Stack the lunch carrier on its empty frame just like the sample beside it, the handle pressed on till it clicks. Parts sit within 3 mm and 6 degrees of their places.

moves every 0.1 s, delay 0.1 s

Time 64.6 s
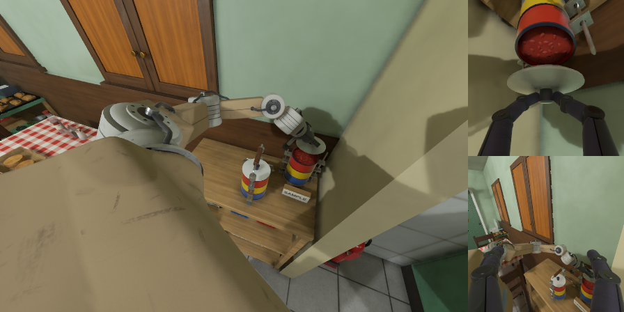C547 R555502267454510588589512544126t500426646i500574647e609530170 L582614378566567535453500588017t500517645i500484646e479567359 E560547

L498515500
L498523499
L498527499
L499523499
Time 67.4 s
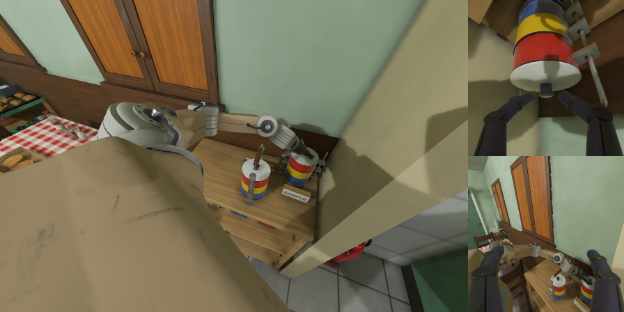C547 R555502267454510588589512544126t500426646i500574647e609530170 L579628377566567535453500588039t500528646i500473647e476572356 E560547

L476461498501503501500
L470462506503506502500
L464466516504509502500
L460472525504511502500
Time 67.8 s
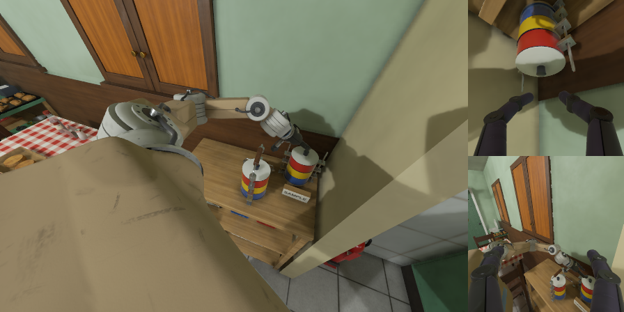C547 R555502267454510588589512544126t500426646i500574647e609530170 L570613377566566534456497590039t500528646i500473647e467564361 E560547

L459482531505512502500
L460491533505513502500
L460501536506514502500
L460510535507515502500
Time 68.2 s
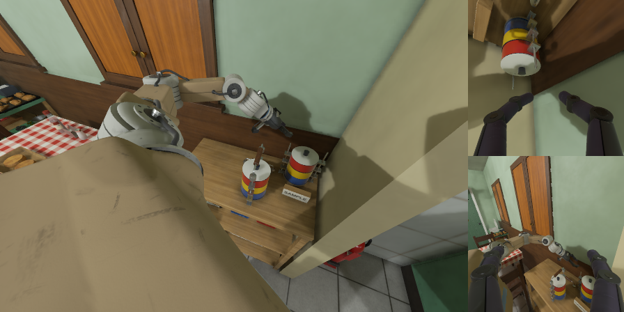C547 R555502267454510588589512544126t500426646i500574647e610530170 L553605389570566528472490595039t500528646i500473647e450552362 E560547

L462520530507516501500
L464529524507517501500
L467537515506517501500
L470542507506516501500
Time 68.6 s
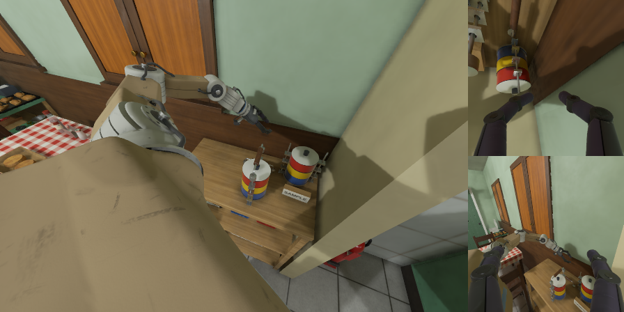C547 R555502267454510588589512544126t500426646i500574647e610530170 L538613402574566517495480598039t500528646i500473647e442548360 E560547

L473545499506516501500
L476545492506515501500
L479545486506514500500
L483540483505512500500
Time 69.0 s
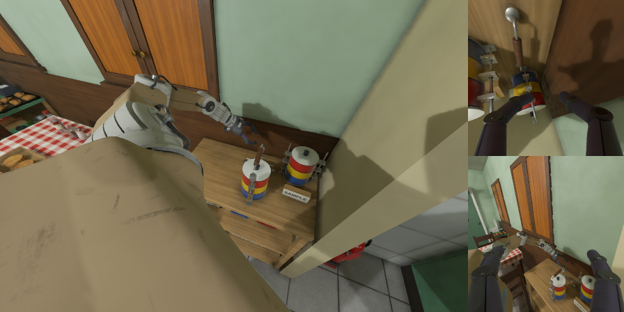C547 R555502267455510588589512544126t500426646i500574647e610530170 L526633403575566504519472594039t500528646i500473647e444556359 E560547

L487534482504511500500
L492526484504508500500
L498518488503505500500
L503511493
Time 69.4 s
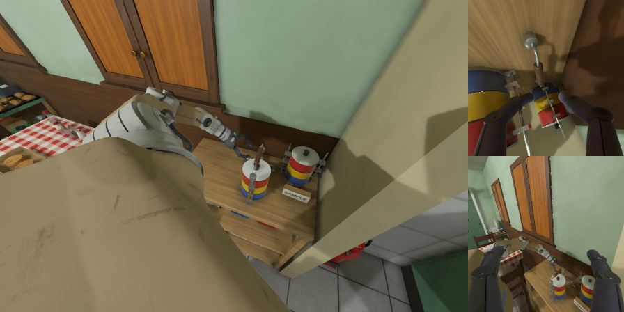C547 R555502267455510588589512544126t500426646i500574647e610530170 L520648396576565496534466588039t500528646i500473647e446564357 E560547

L504504497
L502500498
hold
hold
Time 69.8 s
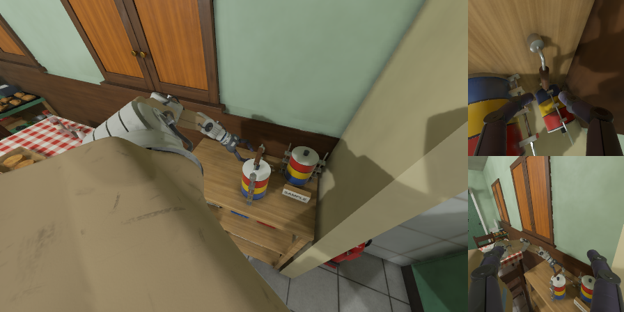C547 R555502267454510588589512544126t500426646i500574647e610530170 L521652395575566496536465587039t500528646i500473647e448567357 E560547

L505504499
L511511498500499500500
L517516498
L519518498
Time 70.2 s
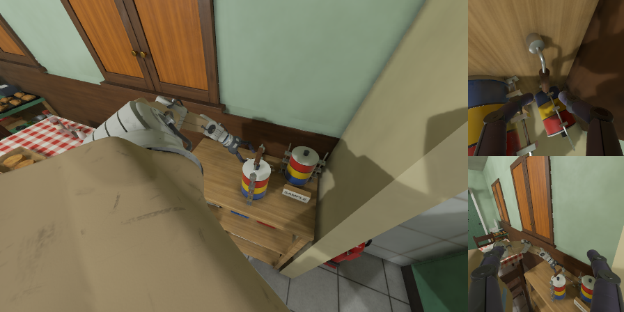C547 R555502267455510588589512544126t500426646i500574647e610530170 L525656395576565496535465587039t500528646i500473647e451569357 E560547

L518517497
L516515497
L513512498
L511508498
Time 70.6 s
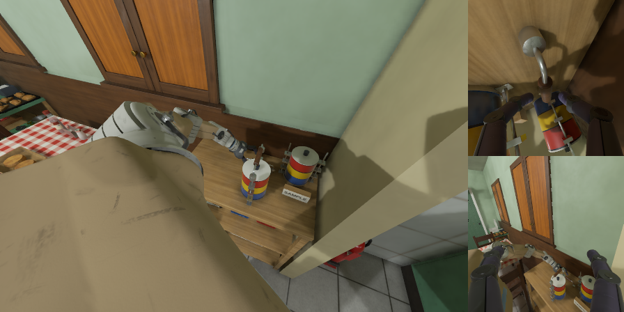C547 R555502267455510588589512544126t500426646i500574647e610530170 L531663394576565496535465587039t500528646i500473647e462577354 E560547

L506503498
hold
hold
hold
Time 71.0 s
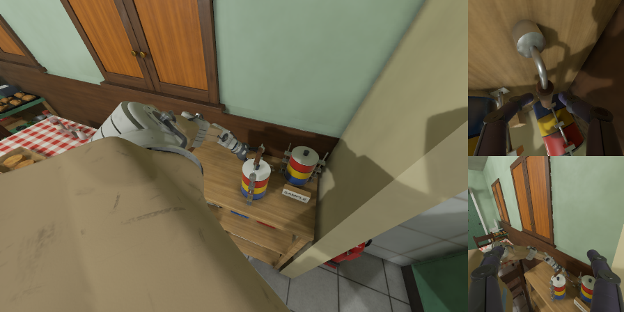C547 R555502267454510588589512544126t500426646i500574647e610530170 L534665394576565496535465587039t500528646i500473647e467580353 E560547

Lt500489500i500512500
hold
Lt500489500i500512500
Lt500496499i500506498
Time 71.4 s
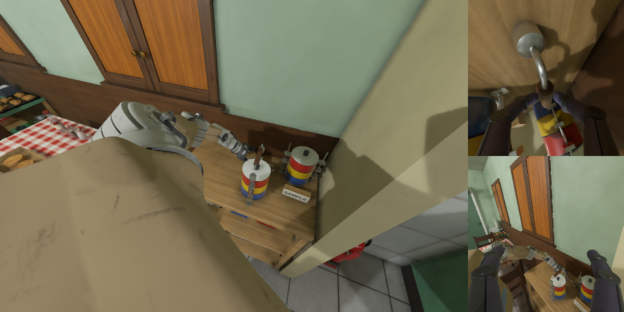C547 R555502267454510588589512544126t500426646i500574647e610530170 L534665394575566496535465587020t500518646i500482647e467580353 E560547

Lt500487495i500520491
Lt500477488i500534480
Lt500472484i500539475
hold
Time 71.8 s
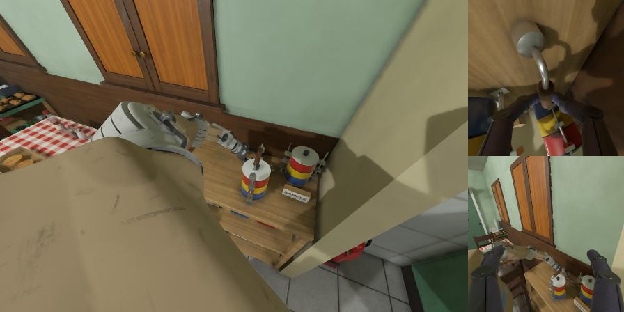C547 R555502267454510588589512544126t500426646i500574647e610530170 L534665394575566496535465587014t500515645i500485645e467580353 E560547

L500493499t500473485i500539475
L500485499
L499476501
L497469506
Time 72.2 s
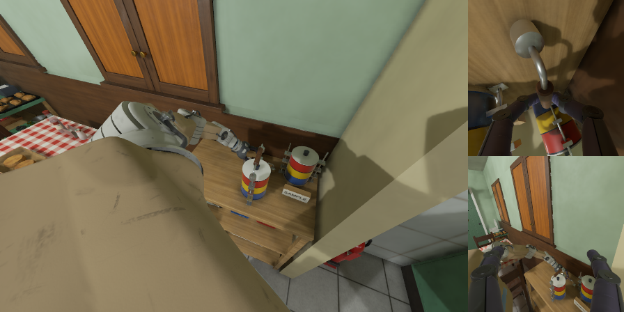C547 R555502267454510588589512544126t500426646i500574647e610530170 L534662395575566496535465587013t500515645i500485645e465578354 E560547

L497461509
L498453512
L500448512
L501445511
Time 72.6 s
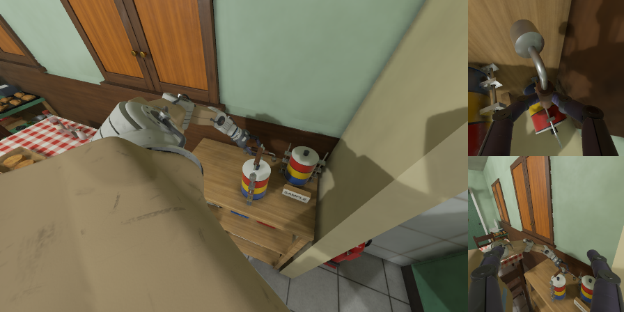C547 R555502267454510588589512544126t500426646i500574647e610530170 L534645400575566497534465587013t500515645i500485645e457567358 E560547

L503444508499501500500
L505444504
L509445500500501500500
L513446496
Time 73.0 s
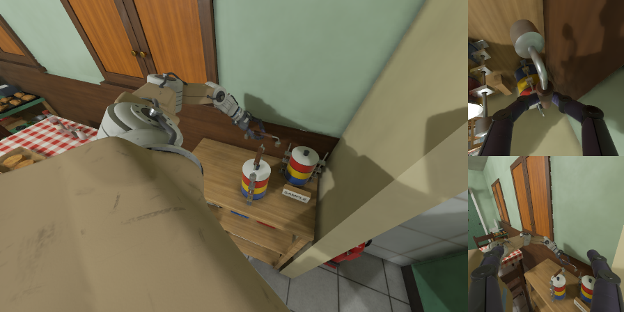C547 R555502267454510588589512544126t500426646i500574647e610530170 L536622403575566496535465587013t500515645i500485645e452555361 E560547

L518449490
L524452484
L530459478e510489504
L536467473
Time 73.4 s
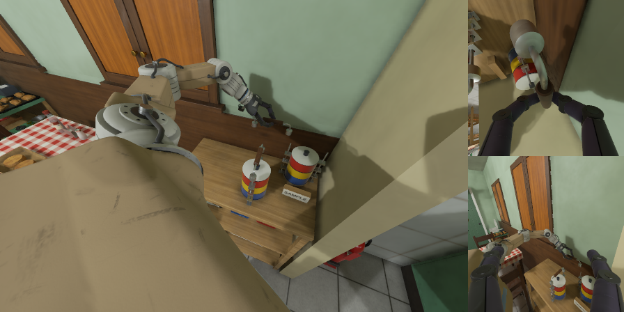C547 R555502267454510588589512544126t500426646i500574647e610530170 L544602399575566496535465587013t500515645i500485645e451548362 E560547

L540477470
L543487468
L544497470
L546504472
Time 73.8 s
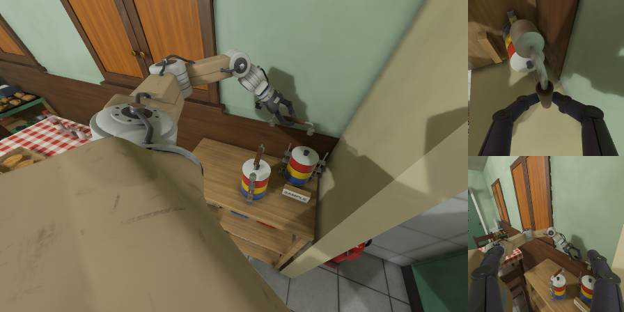C547 R555502267454510588589512544126t500426646i500574647e610530170 L562595387575566496536465587013t500515645i500485645e458546364 E560547

L543510478
L538515485
L527518491
L514518496
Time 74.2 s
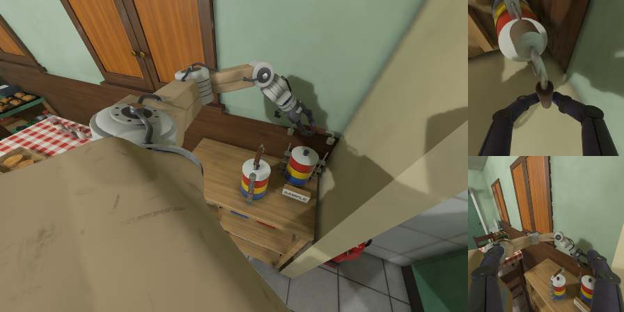C547 R555502267455510588589512544126t500426646i500574647e609530170 L580600379575566495536465587013t500515645i500485645e473551364 E560547

L503513498
L499505499
hold
hold
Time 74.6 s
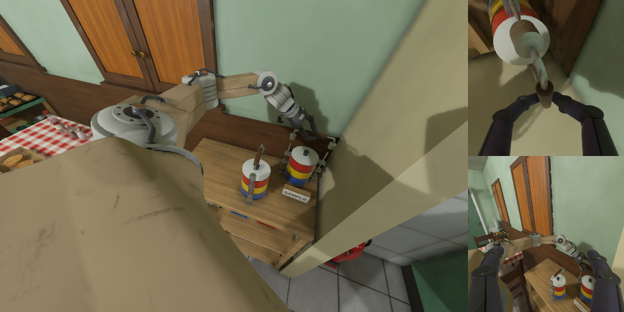C547 R555502267454510588589512544126t500426646i500574647e609530170 L582605379575566496536465587013t500515645i500485645e477554363 E560547

hold
hold
L500504498502499499500
L500511497504499499500
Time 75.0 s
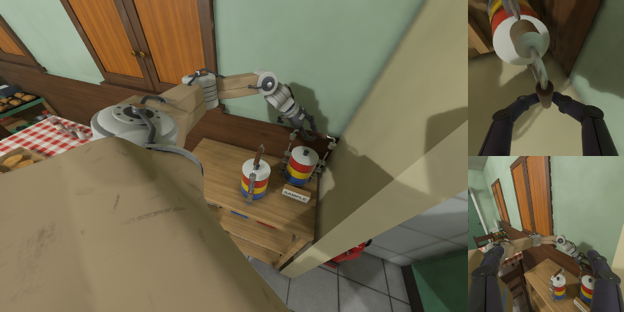C547 R555502267454510588589512544126t500426646i500574647e609530170 L582605379575566496535465587013t500515645i500485645e477554363 E560547

L499514497
L499513498
L499511499
L499509498
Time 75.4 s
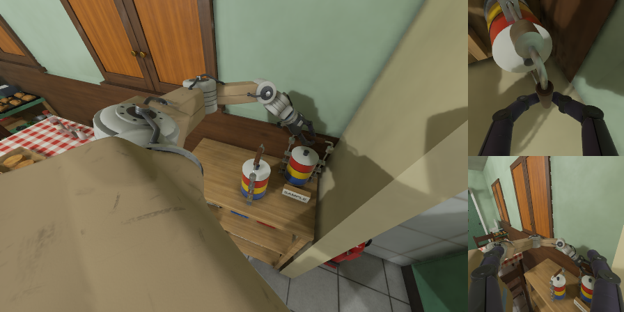C547 R555502267454510588589512544126t500426646i500574647e609530170 L582612379576565498535462586013t500515645i500485645e477557362 E560547

L499507498
L499506499
hold
hold
